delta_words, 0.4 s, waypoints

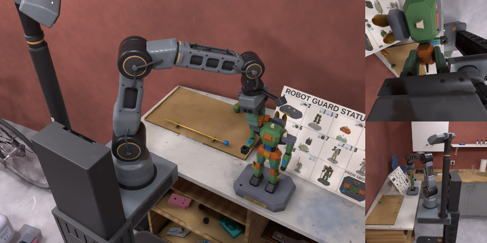R 205 809 971, 15 98 -10, -56 0 -83, 35. Base. Camera 1121, -2 64 77, 100 4 0

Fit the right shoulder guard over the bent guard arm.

R left 1 down 9 near 1 close 12 B500500500
